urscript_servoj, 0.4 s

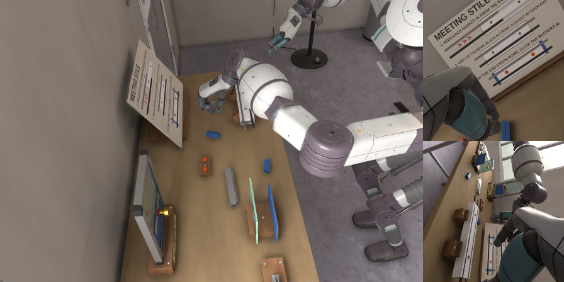R joints 103 103 -52 139 93 -36 -37, 575 -355 202, 69 -14 -71, 35 92 16, 47, tips 22 11 154, 22 104 155, 9 55 93. L joints 136 21 -92 93 64 -79 73, 836 -84 121, 1 0 -100, -100 3 -1, 0, tips 22 -47 153, 25 -67 156, 9 -55 93. Torso joints 290. Base. Camera 810 964 1024, 3 -70 -71, -99 5 -10
servoj([1.8026, 1.7962, -0.9110, 2.4259, 1.6209, -0.6280, -0.6428]) # right
rq_move(153) # right
set_thumb([0.022, 0.011, 0.154]) # right
set_index([0.022, 0.104, 0.155]) # right
set_middle([0.009, 0.055, 0.093]) # right
servoj([2.3678, 0.3660, -1.5983, 1.6240, 1.1129, -1.3872, 1.2765]) # left
rq_move(255) # left
set_thumb([0.022, -0.047, 0.153]) # left
set_index([0.025, -0.067, 0.156]) # left
set_middle([0.009, -0.055, 0.093]) # left
set_torso([0.290])
set_base([0.000, 0.000, 0.0000])

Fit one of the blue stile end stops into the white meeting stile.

servoj([1.8027, 1.7957, -0.9105, 2.4262, 1.6200, -0.6290, -0.6417]) # right
rq_move(152) # right
servoj([2.3485, 0.4162, -1.5849, 1.6538, 1.1261, -1.3119, 1.1446]) # left
rq_move(220) # left
set_thumb([0.021, -0.032, 0.153]) # left
set_index([0.023, -0.085, 0.154]) # left
set_base([0.000, 0.000, 0.0001])
